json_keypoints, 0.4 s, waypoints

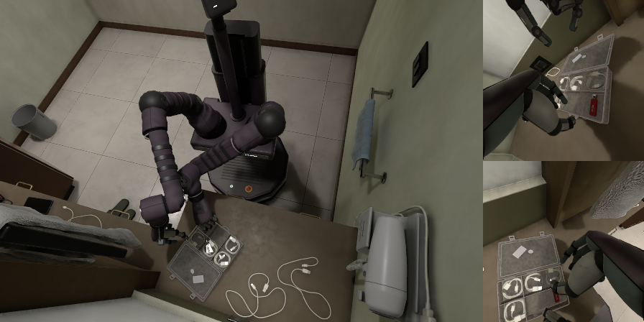R 675 -65 176, 1 47 -88, 38 -82 -43, 23, tips 15 14 140, 15 69 140, 6 35 80, -9 32 70, -22 32 63. L 567 13 92, 0 23 -97, -96 -28 -7, 15, tips 15 -19 140, 15 -65 141, 7 -35 80, -9 -32 70, -22 -32 62. Camera 743 311 1176, -39 -18 -90, -20 97 -11
{"right": {"points": [673.9, -120.9, 282.2, 666.3, -47.0, 185.5, 682.9, -82.4, 166.9], "thumb": [15.4, 13.8, 139.9], "index": [15.3, 69.2, 140.3], "middle": [6.3, 35.0, 80.3], "ring": [-8.8, 32.3, 70.3], "little": [-22.3, 32.0, 62.6]}, "left": {"points": [567.3, -14.9, 208.8, 550.4, 7.9, 90.9, 584.3, 17.8, 93.2], "thumb": [15.2, -19.4, 139.9], "index": [14.9, -64.9, 140.7], "middle": [7.0, -34.6, 80.1], "ring": [-9.1, -32.2, 69.8], "little": [-22.3, -31.8, 62.5]}}

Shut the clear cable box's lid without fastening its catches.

{"right": {"points": [671.0, -151.8, 211.7, 679.2, -68.5, 123.0, 684.2, -105.0, 99.8], "thumb": [15.3, 14.0, 139.9], "index": [15.4, 69.5, 140.5], "middle": [6.3, 34.4, 79.7], "ring": [-8.6, 32.3, 70.2], "little": [-22.3, 32.0, 62.0]}, "left": {"points": [546.9, 93.2, 257.8, 520.3, 98.5, 139.3, 556.3, 110.8, 137.9], "thumb": [15.3, -18.0, 139.9], "index": [14.8, -65.7, 140.8], "middle": [7.0, -34.6, 80.2], "ring": [-9.2, -32.2, 69.9], "little": [-22.6, -32.0, 62.8]}}
